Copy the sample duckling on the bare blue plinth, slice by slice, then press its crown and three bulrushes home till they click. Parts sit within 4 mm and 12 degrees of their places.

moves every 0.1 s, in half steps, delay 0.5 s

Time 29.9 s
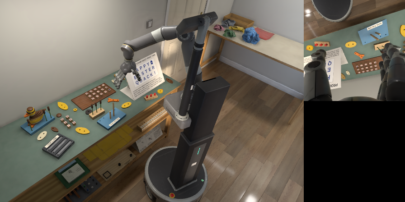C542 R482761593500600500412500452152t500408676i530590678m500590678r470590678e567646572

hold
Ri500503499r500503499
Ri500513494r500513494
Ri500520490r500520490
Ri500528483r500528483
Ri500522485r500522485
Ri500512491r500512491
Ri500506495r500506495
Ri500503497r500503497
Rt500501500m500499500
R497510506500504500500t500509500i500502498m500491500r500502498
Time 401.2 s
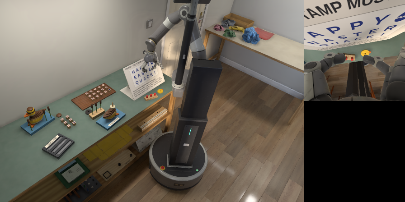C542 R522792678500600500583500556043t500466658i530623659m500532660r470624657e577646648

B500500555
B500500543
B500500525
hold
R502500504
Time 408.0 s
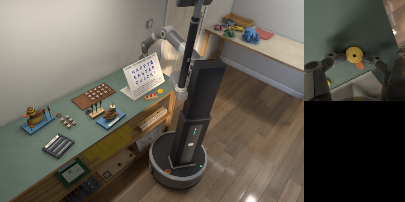C542 R512841752503600501598497518039t500468659i530620661m500529661r470624657e553706691

R500498500t500504498m500494498r500493504
R500492500t500506497m500490496r500495503
R500484500t500507497i500502498m500489496r500493504
R500472500i500502499m500488496r500493504
R500460500r500494503
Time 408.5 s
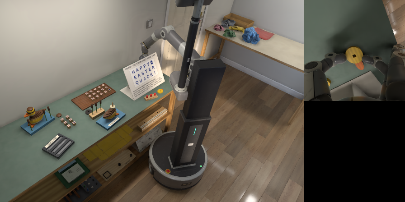C542 R512841752502600501598497518039t500468658i530608670m500530660r470612667e553706691

R499440499i500503498r500495502e510456490
R498424496e514448488
R496408496499498499500r500496502e515440481
R497398494
R494394494500498500500
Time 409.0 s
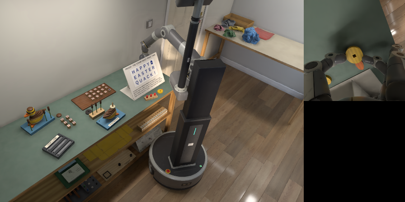C542 R512837752502600501598497518039t500468658i530605672m500530660r470602673e553703690

R496394493500498500500
R496392493499498499500
R493394490499496499500
R484398482499492499500
R474406470499490499500
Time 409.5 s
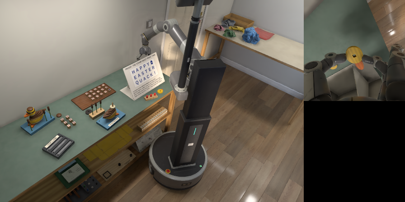C542 R511815751502600501598497519039t500468658i530605672m500529660r470596676e556688686

R456426450499484499500
R443450432499478499500
R436470422499474499500
R434482418499472499500
R436488417500472500500e487490471
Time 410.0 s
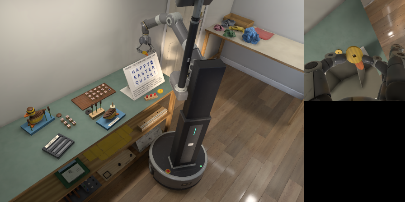C542 R509786748502600502597498523039t500468658i530605672m500529660r470595677e560672677

R436488417500472500500
R438488414499472499500
R438488411497472500500
R441490411499472501500
R445490412500472500500
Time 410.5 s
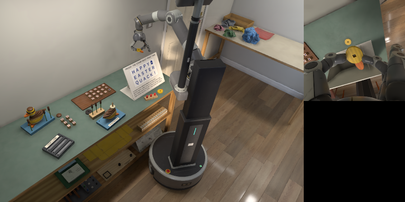C542 R493773730502600502590497543039t500468658i530605672m500529660r470595677e557665666

R448488409500472500500
R451488406500472500500
R454490404499470501500
R458488402499470501500
R462488401500470500500
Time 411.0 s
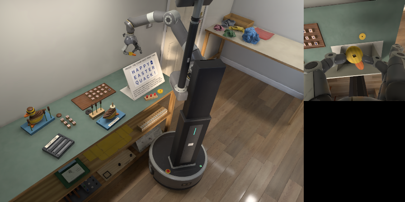C542 R476770706502600502576497565039t500468658i530605672m500529660r470595677e553663657

R466490399500470500500
R469492399500472500500
R475494399500472500500
R479494397500470500500
R482494394499470501500
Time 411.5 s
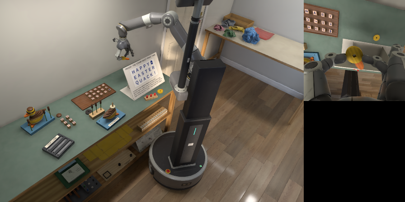C542 R463767680501600502555497584039t500468658i530605672m500529660r470595677e549661648

R486494396497472500500
R490498394499472499500e492500473
R492510396500472500500e489502473
R496522397500472500500e487504471
R499534400500472500500e484510471
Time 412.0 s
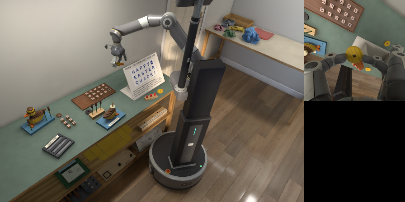C542 R455765652500600503529497596039t500468658i530605672m500529660r470595677e546660638

R500542404499474501500
R502548405499476501500
R505548405500476500500
R506550406500476500500
R506548406499476501500
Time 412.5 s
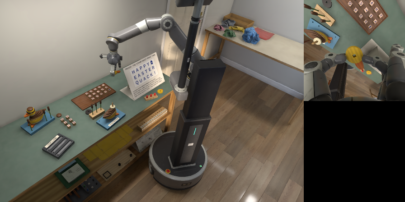C542 R452767623500600503501497600039t500468658i530605672m500529660r470595677e543660629

R506544415499478501500
R508538425499480501500
R507532438500484500500
R506526450500488500500
R502518466499490501500
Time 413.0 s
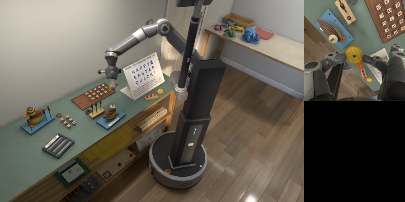C542 R452780596499600503477497597039t500468658i530605672m500529660r470595677e537665620

R501510479499494501500
R503504491
R503502497
hold
hold
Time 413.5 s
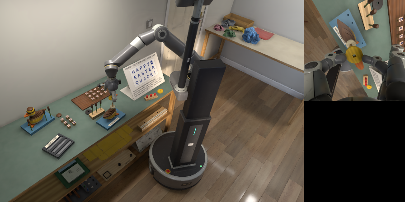C542 R454790577499600503461497592039t500468658i530605672m500529660r470595677e532671612

R503516506503496500500
R504528510503494500500
R504522507
R502506504
hold
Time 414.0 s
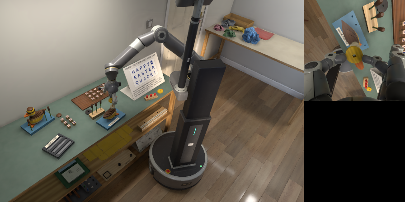C542 R454792574498600502458497591039t500468658i530605672m500529660r470595677e531672611

hold
R500504500501498501500
R501508499503498503500
R501510499503500503500
R500510500
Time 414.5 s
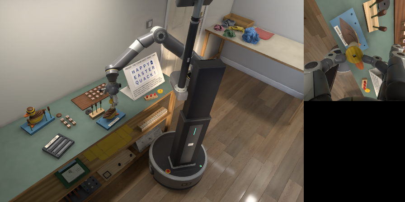C542 R455796575498600503456496590039t500468658i530605672m500529660r470595677e530673611

R501510501
R503508503
R503508500
R500508500
hold
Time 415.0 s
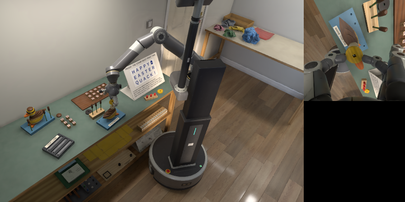C542 R455798575497600505455494589039t500468658i530605672m500529660r470595677e530674610

hold
hold
R501506499
R500514500
R500528500
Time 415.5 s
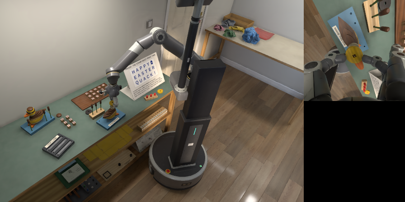C542 R455800575497600505456494589039t500468658i530605672m500529660r470595677e529675610

R500536500500502500500
R500530500e487520502
R500516500e493510504
hold
hold
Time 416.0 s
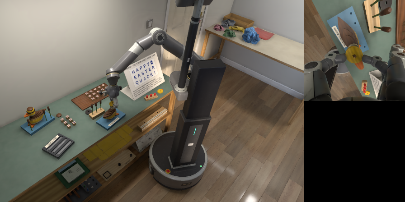C542 R455803575497600505456494589039t500468658i530605672m500529660r470595677e529676609

hold
Rt500504498i500501499m500494498
Rt500500501i500501500m500499500
Rt500498500i500501500m500502500
Rt500497500m500503500
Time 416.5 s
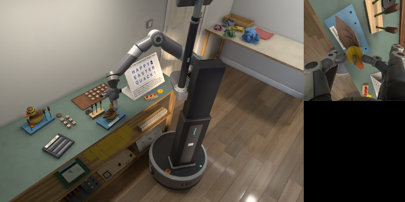C542 R455808575497600505456494590039t500468658i530605672m500529660r470595677e526679609

Rt500495500m500505500
Ri500509494m500505501r500515492
Ri500512492r500519489
Ri500509494r500519489
Ri500511491r500516489
Rr500512491
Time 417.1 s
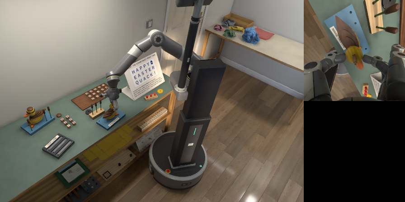C542 R455808575497600505456494590042t500466658i530605672m500531661r470595677e526679609

Ri500508493
Ri500505495r500504496
Rr500503497
R503490500r500503497
R507474501r500505496
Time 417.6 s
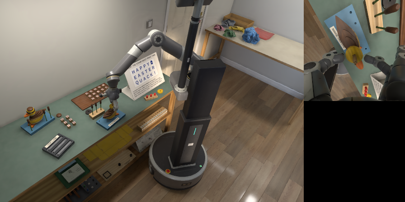C542 R455808575497600505456494590049t500463659i530618663m500535661r470619662e526679609

R518458504499500499500
R536448506497500497500r500503497
R554452510497500497500
R571464512496500496500
R578474514496500496500
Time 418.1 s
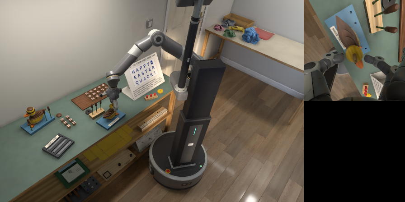C542 R455806575497600505456494590050t500463659i530624657m500535662r470621660e527678609

R574480512
R564486511497500497500
R551490507
R537494508
R526496505
